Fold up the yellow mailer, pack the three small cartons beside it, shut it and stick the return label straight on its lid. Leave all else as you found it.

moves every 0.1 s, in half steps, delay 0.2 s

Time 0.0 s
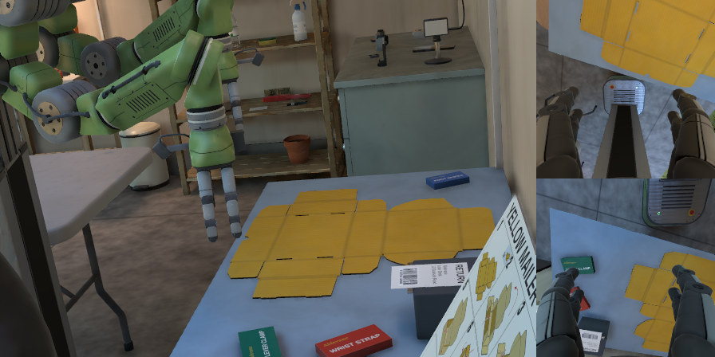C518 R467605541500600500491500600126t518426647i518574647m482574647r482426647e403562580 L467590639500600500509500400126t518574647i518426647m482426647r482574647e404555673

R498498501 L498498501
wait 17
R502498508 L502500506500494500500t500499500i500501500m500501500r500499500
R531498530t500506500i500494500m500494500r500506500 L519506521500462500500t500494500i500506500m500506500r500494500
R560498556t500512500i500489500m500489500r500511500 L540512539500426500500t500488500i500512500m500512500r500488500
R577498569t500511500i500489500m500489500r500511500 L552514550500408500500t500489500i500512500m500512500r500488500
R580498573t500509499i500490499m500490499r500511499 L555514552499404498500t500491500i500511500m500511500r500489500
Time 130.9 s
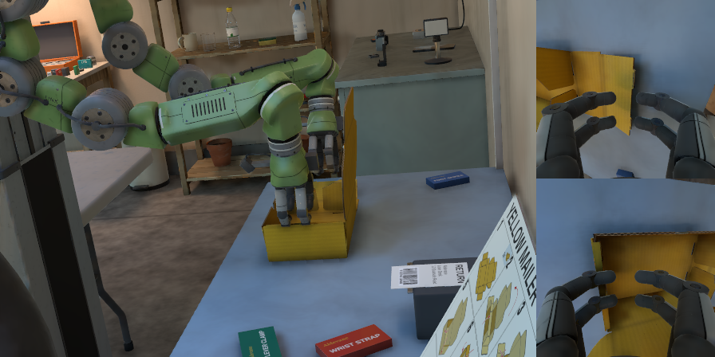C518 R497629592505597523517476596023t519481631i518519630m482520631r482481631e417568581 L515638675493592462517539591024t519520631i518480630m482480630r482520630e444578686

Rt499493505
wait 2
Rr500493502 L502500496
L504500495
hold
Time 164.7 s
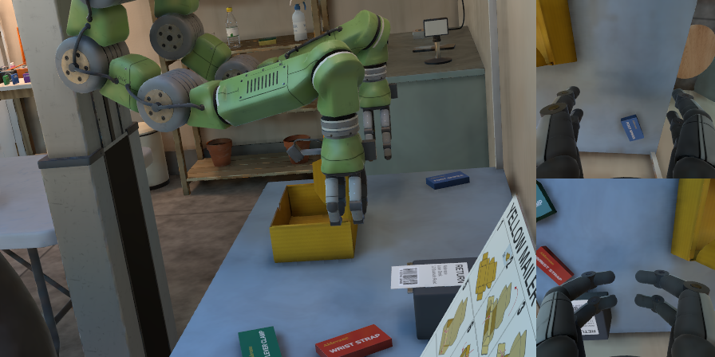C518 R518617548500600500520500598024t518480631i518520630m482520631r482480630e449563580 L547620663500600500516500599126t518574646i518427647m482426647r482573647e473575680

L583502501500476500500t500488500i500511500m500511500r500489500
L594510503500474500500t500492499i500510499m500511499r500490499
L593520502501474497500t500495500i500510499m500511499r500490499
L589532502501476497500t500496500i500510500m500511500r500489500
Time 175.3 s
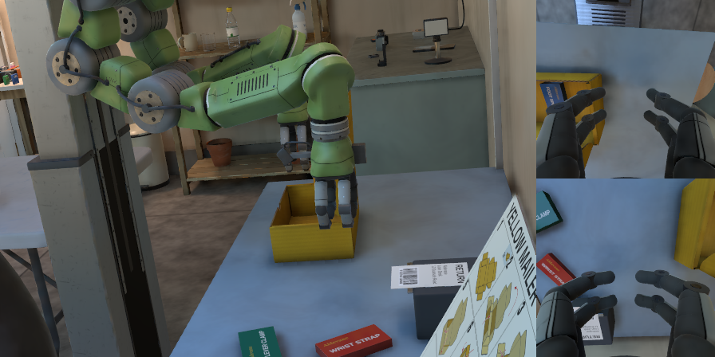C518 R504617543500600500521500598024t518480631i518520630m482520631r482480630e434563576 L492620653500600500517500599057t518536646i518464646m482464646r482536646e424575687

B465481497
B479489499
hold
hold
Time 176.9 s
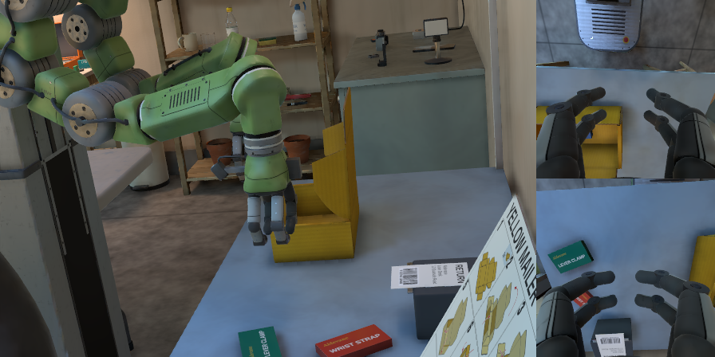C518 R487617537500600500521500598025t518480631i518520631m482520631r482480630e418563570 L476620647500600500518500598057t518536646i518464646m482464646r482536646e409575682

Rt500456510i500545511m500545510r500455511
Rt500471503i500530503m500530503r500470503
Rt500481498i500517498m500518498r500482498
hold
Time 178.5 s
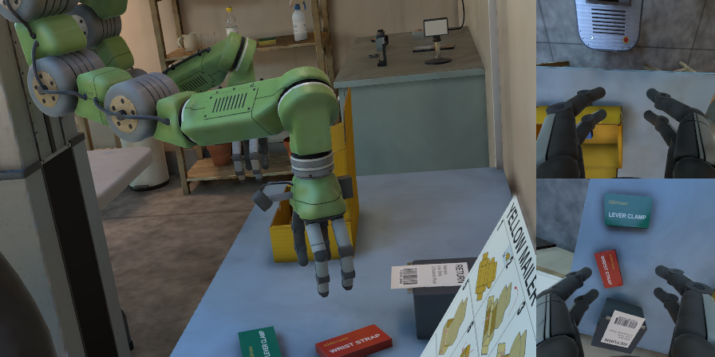C518 R506621503499600501471499596086t518447646i518549646m482550647r482451646e446557546 L476620647500600500518500598057t518536646i518464646m482464646r482536646e409575682

R497500500496498498500t500498500i500499500m500499500r500502500
Rt500502500i500501500m500501500
Rm500504500
Rt500503500
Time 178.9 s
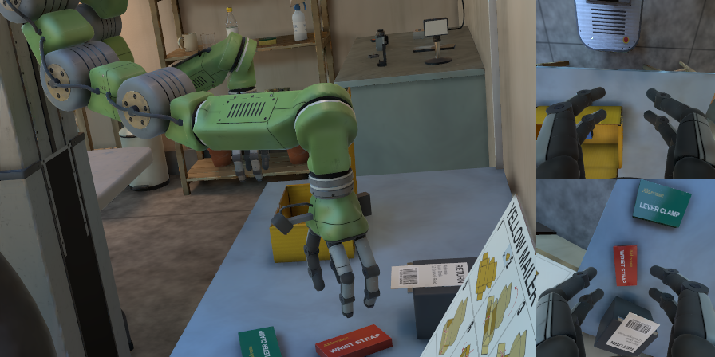C518 R509623498500600500464499593076t518451647i518542647m482543647r482458647e447556544 L476620647500600500518500598057t518536646i518464646m482464646r482536646e409575682

R501500502
hold
hold
hold
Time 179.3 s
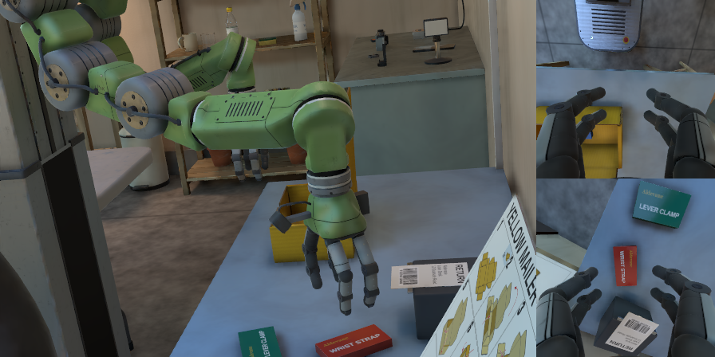C518 R509623498500600500464500593076t518454647i518546647m482546647r482455646e447556544 L476620647500600500518500598057t518536646i518464646m482464646r482536646e409575682

hold
hold
hold
R506528505500498500500
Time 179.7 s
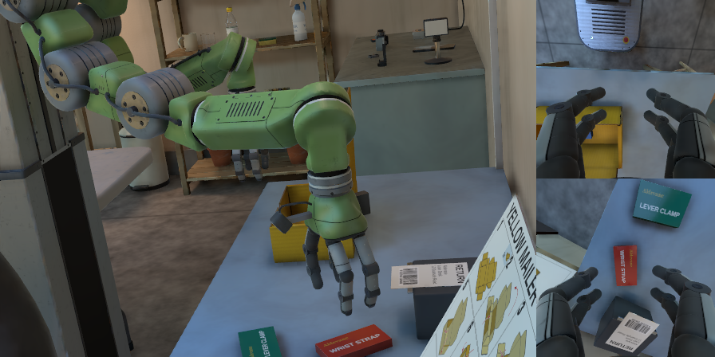C518 R509623498500600500464500593076t518454647i518546647m482546647r482455646e447556544 L476620647500600500518500598057t518536646i518464646m482464646r482536646e409575682

R511558509
R509574509500498500500
R503572505
R500558503
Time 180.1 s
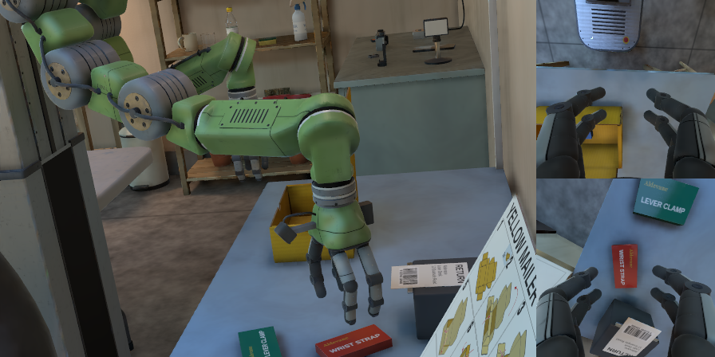C518 R511631499499600500463500593076t518454647i518546647m482546647r482455646e449558543 L476620647500600500518500598057t518536646i518464646m482464646r482536646e409575682

R497542502
R498528501
R498520501
R497512502
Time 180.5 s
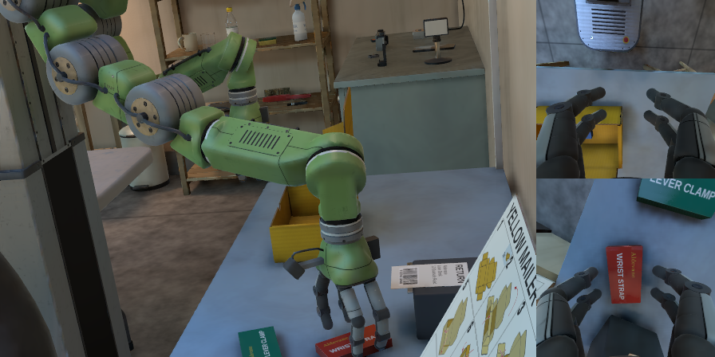C518 R511643499500600500463500593076t518454647i518546647m482546647r482455646e451559542 L476620647500600500518500598057t518536646i518464646m482464646r482536646e409575682

hold
hold
R500498503t500503500i500497500m500497500r500503500
Rt500505500i500495500m500495500r500505500
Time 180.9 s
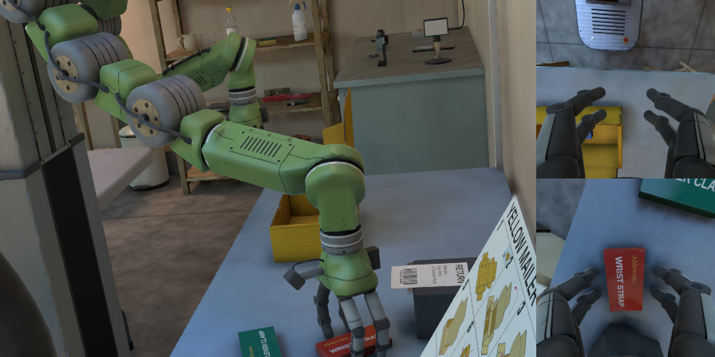C518 R511645499500600500463500593076t518454647i518546647m482546647r482455646e451560542 L476620647500600500518500598057t518536646i518464646m482464646r482536646e409575682

Rr500505500
Rt500505500i500495500m500495500r500505500
Rt500505500i500495500m500495500r500505500
Rt500505500i500495500m500495500r500505500
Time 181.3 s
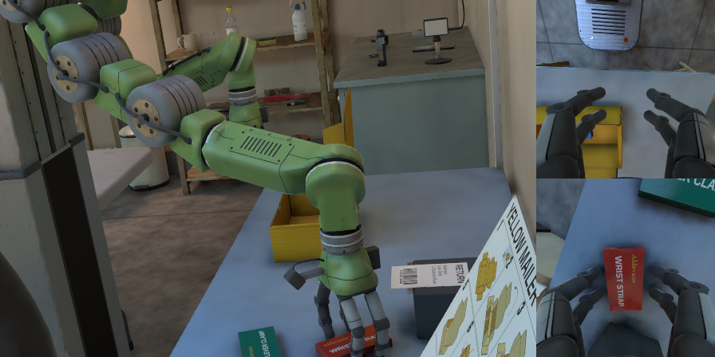C518 R511645499500600500463500593065t518460647i518540647m482541647r482460646e451560542 L476620647500600500518500598057t518536646i518464646m482464646r482536646e409575682

Rt500505500i500495500m500495500r500505500
Rt500505500i500495500m500495500r500505500
Rt500505500i500495500m500495500r500505500
Rt500505500i500495500m500495500r500505500
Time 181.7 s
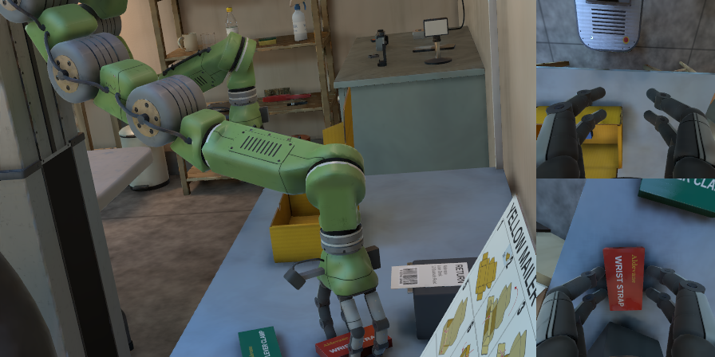C518 R511645499500600500463500593055t518465647i518536647m482537647r482465646e451560542 L476620647500600500518500598057t518536646i518464646m482464646r482536646e409575682

Rt500505500i500495500m500495500r500505500
Rt500500499i500499500m500495500r500501500
Rt500506498i500491498m500491498r500508498
Rt500513497i500482496m500483496r500517496
Rt500518495i500475493m500476493r500525493
hold
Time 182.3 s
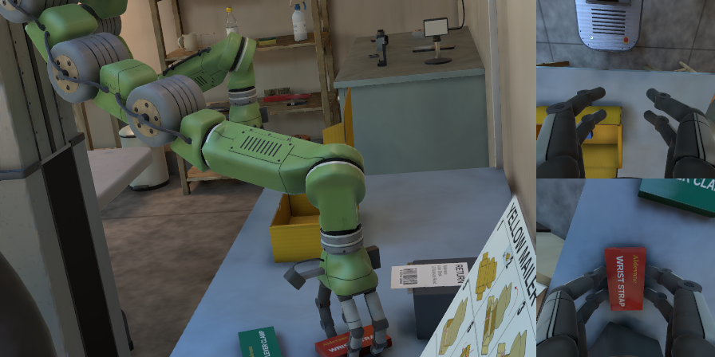C518 R511645499500600500463500593047t518469646i518532646m482532646r482469646e451560542 L476620647500600500518500598057t518536646i518464646m482464646r482536646e409575682

Rr500523493
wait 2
R497456502
R497412502
R495392506
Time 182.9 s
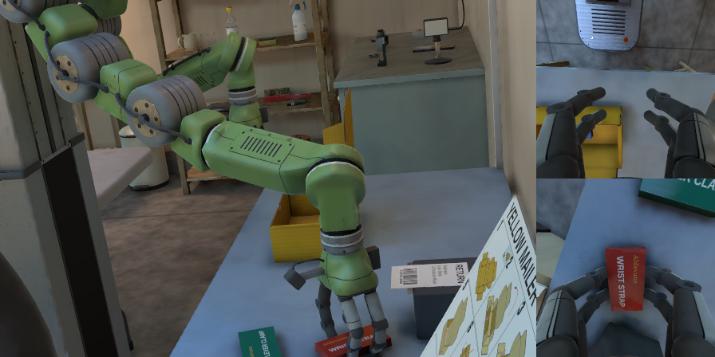C518 R511642499500600500463500593046t518470646i518532646m482532646r482470646e450560543 L476620647500600500518500598057t518536646i518464646m482464646r482536646e409575682

R488398518
R480422544501508502500
R470452572501518502500
R463478593501522502500
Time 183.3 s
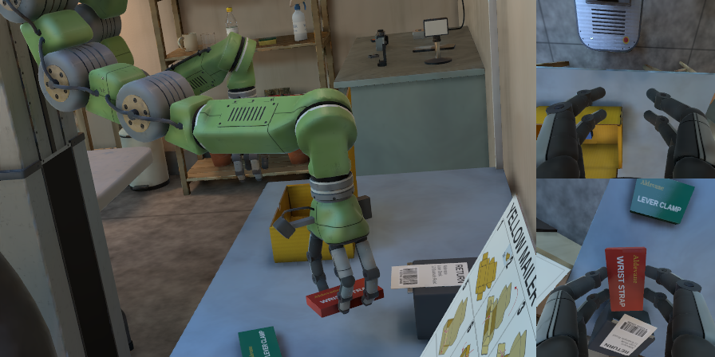C518 R509622503501600499465501594045t518470646i518532646m482532646r482470646e445558548 L476620647500600500518500598057t518536646i518464646m482464646r482536646e409575682

R460492599501522502500
R460498599503524500500
R461500601504524502500
R461500601502524503500e448514551
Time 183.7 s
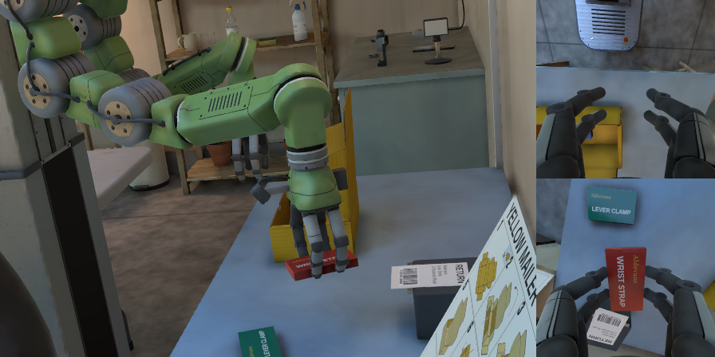C518 R501619525501600499483501598045t518470646i518532646m482532646r482470646e434562560 L476620647500600500518500598057t518536646i518464646m482464646r482536646e409575682

R461502601501522502500
R461502601503522500500
R460500599503524500500
R458500601501524502500
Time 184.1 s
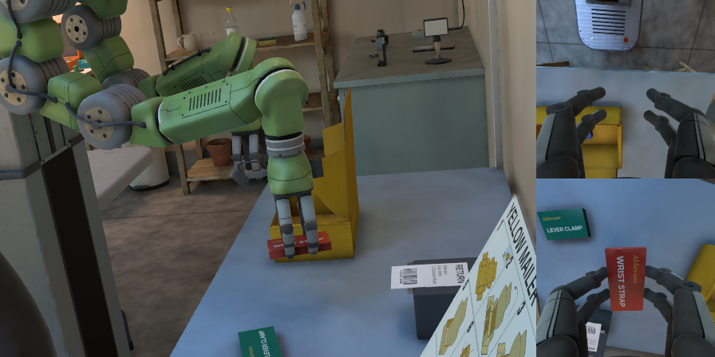C518 R494619543501600499496501600045t518470646i518532646m482532646r482470646e422565571 L476620647500600500518500598057t518536646i518464646m482464646r482536646e409575682

R464500594501522502500
R477500561504514502500
R490500524
hold
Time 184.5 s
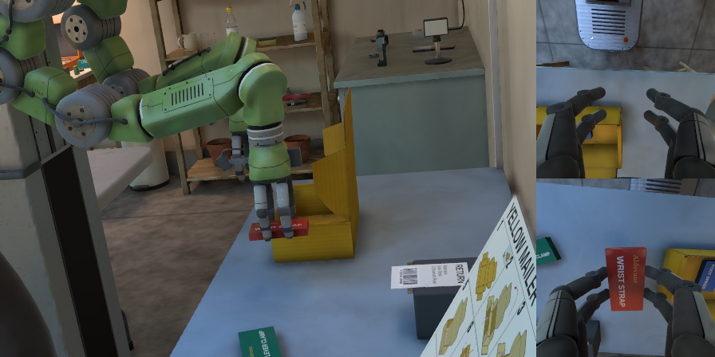C518 R487619561500600499511501599045t518470646i518532646m482532646r482470646e412564577 L476620648500600500518500598057t518536646i518464646m482464646r482536646e409575682

hold
hold
hold
R504498541500502500500
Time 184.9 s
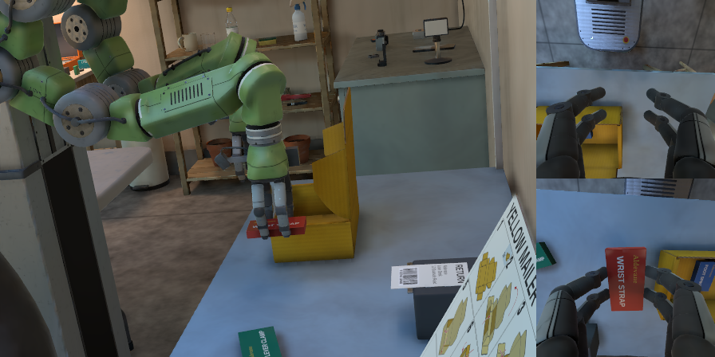C518 R487620561500600500511500599045t518470646i518532646m482532646r482470646e412564577 L476620647500600500518500598057t518536646i518464646m482464646r482536646e409575682

R513498581500506500500
R518498602500506500500
R521498603500506500500
R523498601
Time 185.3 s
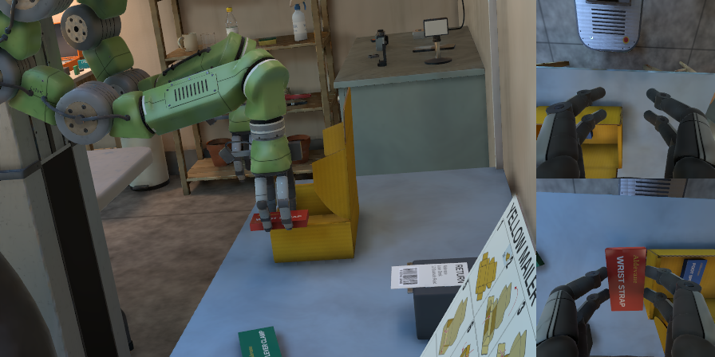C518 R489620574500600500514500599045t518470646i518532646m482532646r482470646e413563578 L476620647500600500518500598057t518536646i518464646m482464646r482536646e409575682

R526500599502502499500
R529502597
R533508595
R537526584
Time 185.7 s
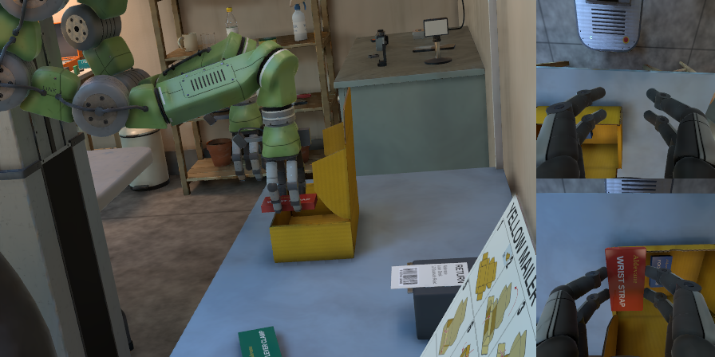C518 R495620595500600499516501599045t518470646i518532646m482532646r482470646e420561582 L476620647500600500518500598057t518536646i518464646m482464646r482536646e409575682

R541550569
R534574545
R521584522
R507570507
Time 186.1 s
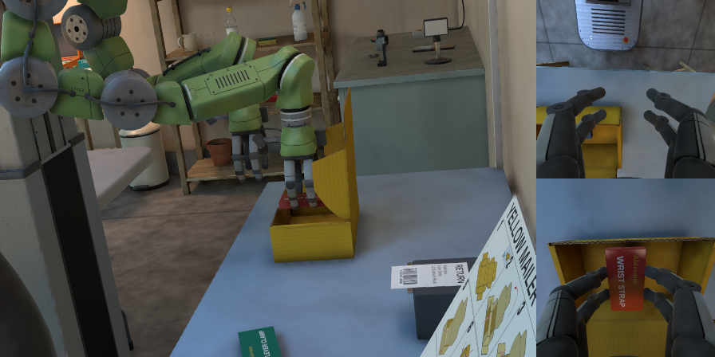C518 R503630610499600499516501599045t518471646i518532646m482532646r482470646e430563588 L476620648500600500518500598057t518536646i518464646m482464646r482536646e409575682

R500542500
R499518498
hold
hold
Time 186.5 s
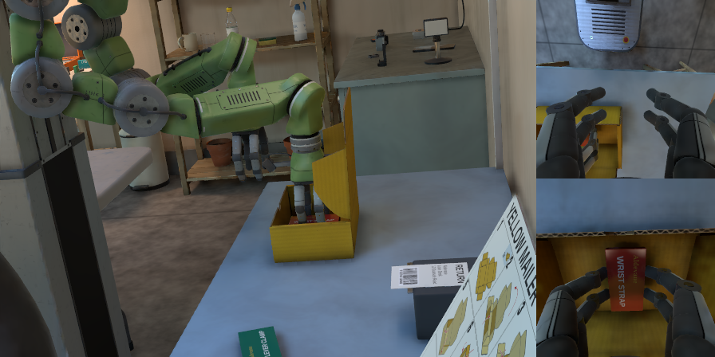C518 R504640611499600500516500599045t518471646i518532646m482532646r482470646e432566588 L476620648500600500518500598057t518536646i518464646m482464646r482536646e409575682

hold
hold
hold
R496500498
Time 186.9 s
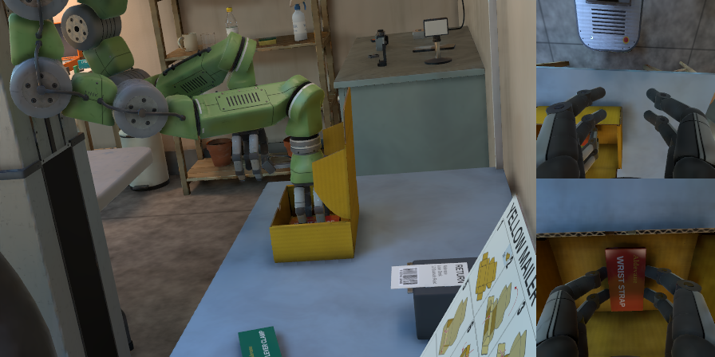C518 R504640611500600500516500599045t518471646i518532646m482532646r482470646e432566588 L476620648500600500518500598057t518536646i518464646m482464646r482536646e409575682

hold
R498500497
hold
hold
hold
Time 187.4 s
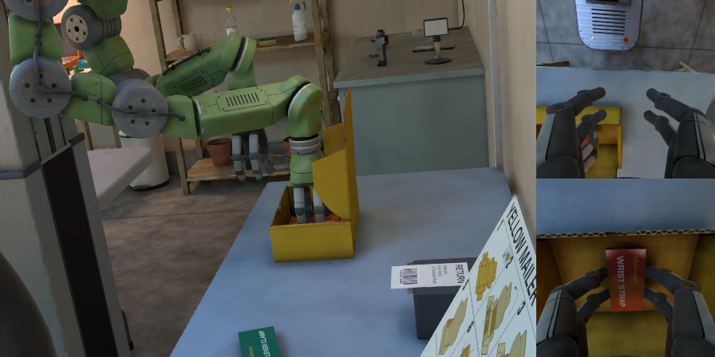C518 R504640610500600500516500599045t518471646i518532646m482532646r482470646e431567588 L476620648500600500518500598057t518536646i518464646m482464646r482536646e409575682

Rt500508498i500487497m500488497r500511497
R497498500t500499500i500499500m500499500r500501500
Ri500501500m500501500r500499500
Rt500499500i500501500m500501500r500499500
R498496501t500499500i500502500m500502500r500499500
R497488500t500498500i500502500m500502500r500498500
R492456499t500494500i500505500m500505500r500494500
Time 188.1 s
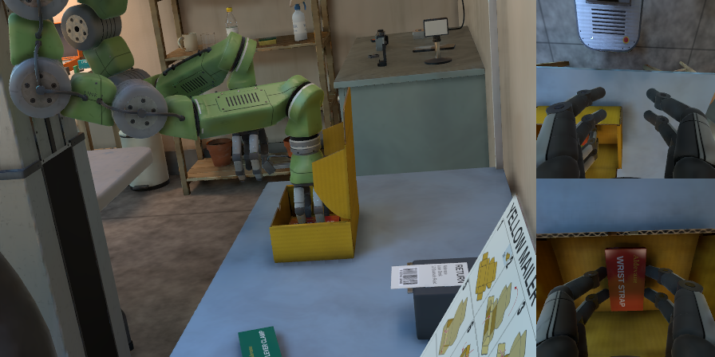C518 R504640610500600500516500599051t518468646i518535646m482535646r482468646e431566588 L476620648500600500518500598057t518536646i518464646m482464646r482536646e409575682

R487424495
R479414481i500502500m500502500
R476422459
R474450432e469492478
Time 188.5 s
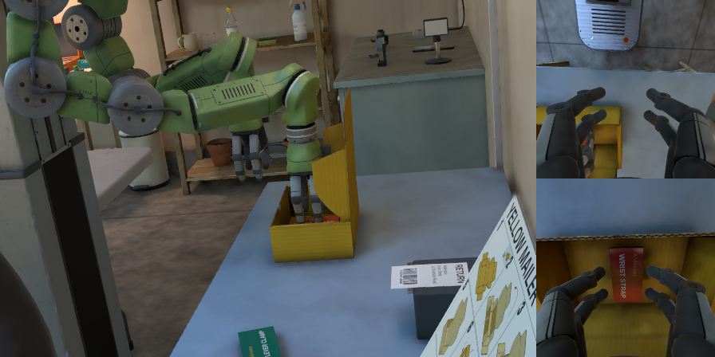C518 R502628609501600500516500599060t518462646i518539646m482539646r482463646e427563587 L476620648500600500518500598057t518536646i518464646m482464646r482536646e409575682

R475476412e469504473
R473494404e467506474
R475496402e469504478
R472498402e473504480
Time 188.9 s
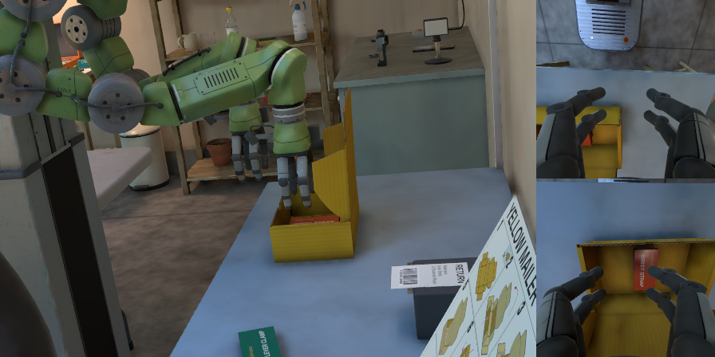C518 R498621595501600501516499599060t518462646i518539646m482538646r482462646e420562582 L476620648500600500518500598057t518536646i518464646m482464646r482536646e409576682

R473496404e476506483
R475496405
R476498411
R482498444
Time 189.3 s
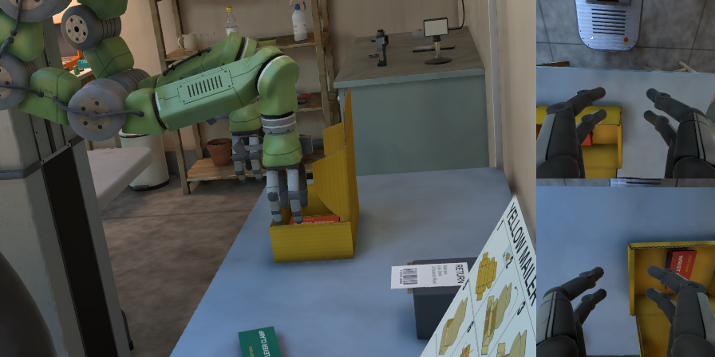C518 R492620575500600501516499599060t518462646i518538646m482538646r482462646e415563578 L476620647500600500518500598057t518536646i518464646m482464646r482536646e409576682

R492500479
hold
hold
hold
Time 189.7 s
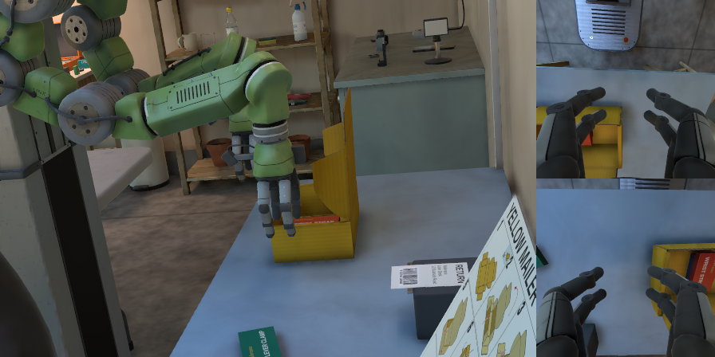C518 R490620565500600501516499599060t518462646i518538646m482538646r482462646e414564577 L476620647500600500518500598057t518536646i518464646m482464646r482536646e409576682

R498498501
hold
hold
hold
B500501499
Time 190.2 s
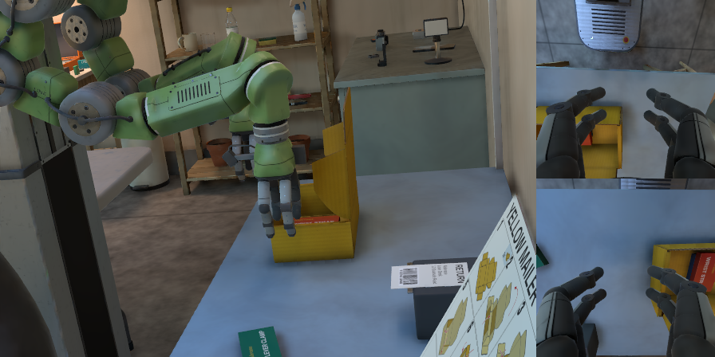C518 R490620565500600500516500599060t518462646i518538646m482538646r482462646e414564577 L476620647500600500518500598057t518536646i518464646m482464646r482536646e409576682

hold
hold
hold
hold
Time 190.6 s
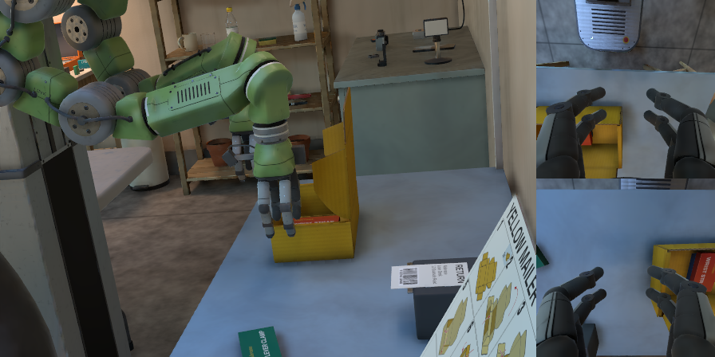C518 R490620565500600500516500599060t518462646i518538646m482538646r482462646e414564577 L476620648500600500518500598057t518536646i518464646m482464646r482536646e410576682

R488498459500524500500t500497500i500502500m500502500r500497500
R478498417500548500500t500492500i500508500m500508500r500492500
R471500398500558500500t500490500i500509500m500510500r500490500
R471500398500558500500
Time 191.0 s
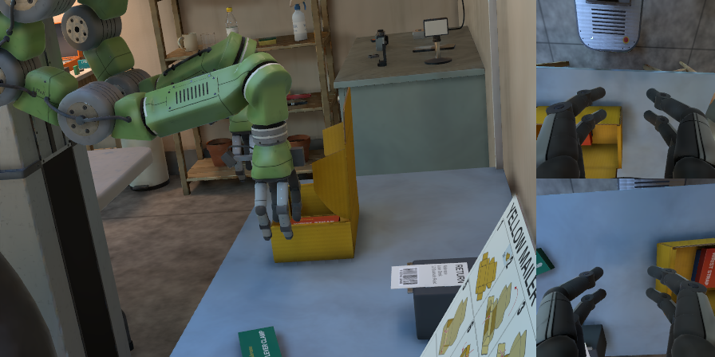C518 R488620557500600501532500595066t518459646i518541646m482541646r482459646e414563576 L476620648500600500518500598057t518536646i518464646m482464646r482536646e410576682

R473502399499558498500i500504500m500504500
R474508401497558500500
R475518403498558501500
R475526403498556501500
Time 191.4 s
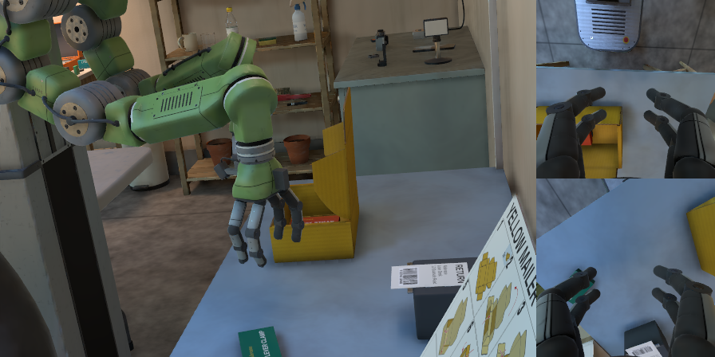C518 R482621536500600501568499573080t518452646i518548647m482548646r482452646e414563572 L476620647500600500518500598057t518536646i518464646m482464646r482536646e410576682

R474532405497554500500
R474534405497554500500
R474536405497556500500
R476534411497552500500
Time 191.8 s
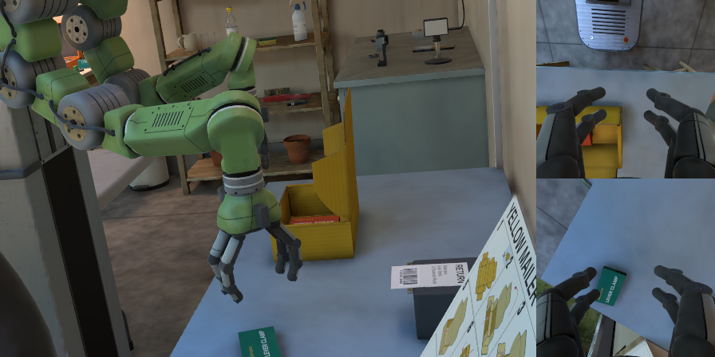C518 R477629513500600501593499536080t518452646i518548647m482548646r482452646e418564564 L476620647500600500518500598057t518536646i518464646m482464646r482536646e410576682

R485520444497532500500
R493506480497512500500
hold
hold
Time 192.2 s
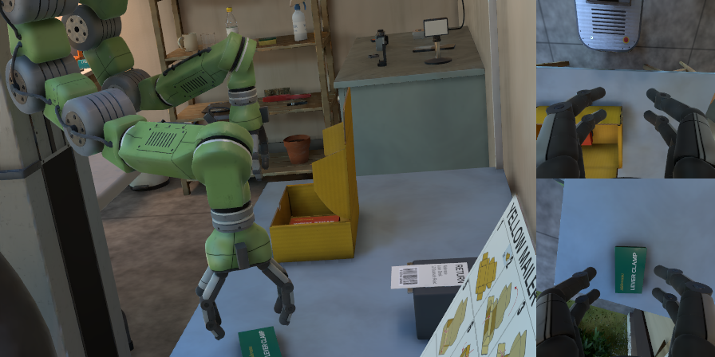C518 R474633503500600501598500517080t518452646i518548647m482548646r482452646e421564558 L476620647500600500518500598057t518536646i518464646m482464646r482536646e410576682

hold
hold
hold
hold
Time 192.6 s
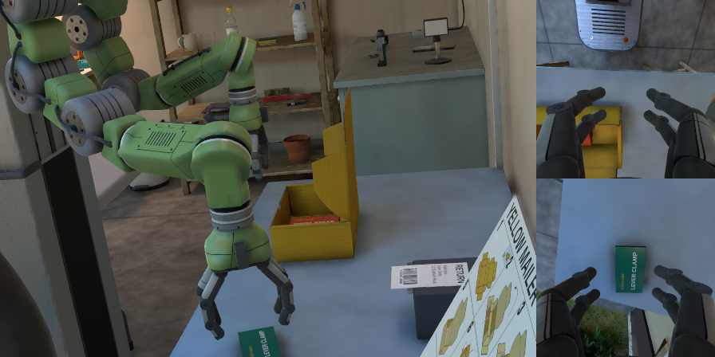C518 R474633504500600500598500517080t518452646i518548647m482548646r482452646e421564558 L476620647500600500518500598057t518536646i518464646m482464646r482536646e410576682

hold
R500498503
hold
hold
hold
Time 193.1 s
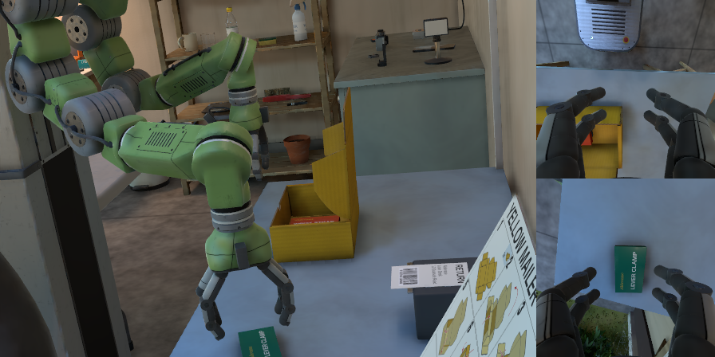C518 R475633504500600500598500517080t518452646i518548647m482548646r482452646e421564559 L476620647500600500518500598057t518536646i518464646m482464646r482536646e410576682

R507530503500506500500t500506500i500495500m500495500r500506500
R513560505500510500500
R511562505t500506500i500495500m500495500
R504540502t500505500i500495500m500495500r500505500
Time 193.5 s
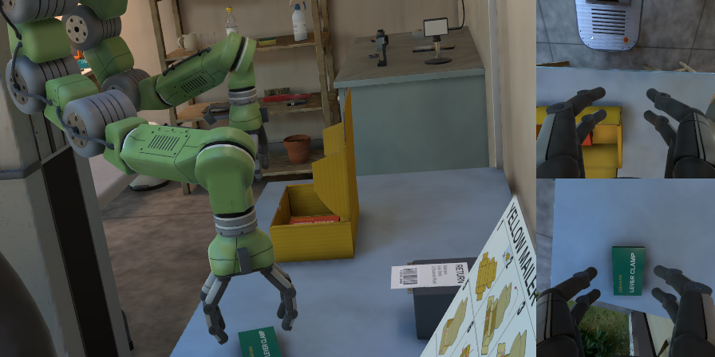C518 R476639504500600501599500514073t518456646i518545647m482545646r482456646e422566558 L476620647500600500518500598057t518536646i518464646m482464646r482536646e410576682

R500518503t500505500i500495500m500495500r500505500
R497506502t500505500i500495500m500495500r500505500
Rt500505500i500495500m500495500r500505500
Rt500505500i500495500m500495500r500505500
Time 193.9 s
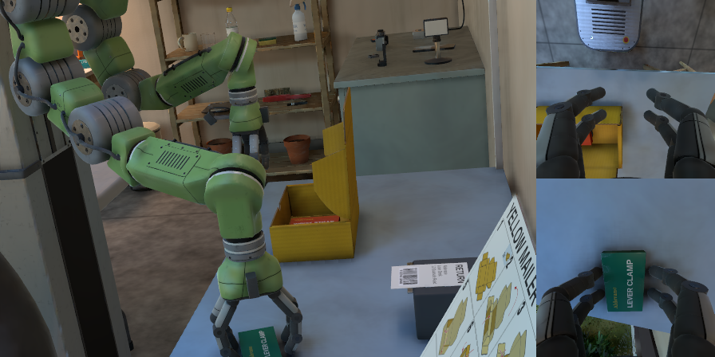C518 R477645504500600500599500513061t518462646i518539647m482540646r482461646e423567557 L476620647500600500518500598057t518536646i518464646m482464646r482536646e409576682

Rt500504500i500495500m500495500r500505500
Rt500504500i500495500m500495500r500505500
Rt500499500i500499500m500495500r500505500
Rt500503500i500496500r500504500
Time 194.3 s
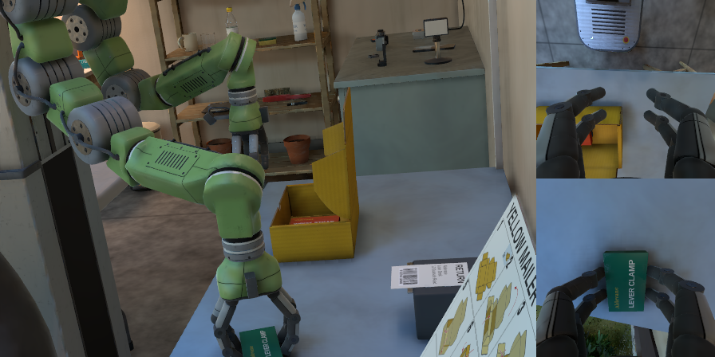C518 R477645504500600500599500513054t518466646i518536647m482535647r482465646e423567557 L476620647500600500518500598057t518536646i518464646m482464646r482536646e410576682

Rt500509499i500486498m500487498r500513498
Rt500516497i500477495m500478495r500522495
Rt500517495i500475493m500476493r500524493
Rr500523494
Rt500516496
Rm500477494
R498492501
R497458502
R494426502
R494438502
